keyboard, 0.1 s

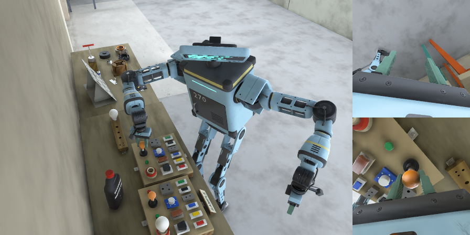R -218 1132 1153, 0 100 0, -98 0 21, 36. L 517 1151 755, 1 100 -1, -51 0 -86, 68. Base. Camera 1258, -1 63 78, 100 2 0

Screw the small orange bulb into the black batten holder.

R> w1 e11 x5
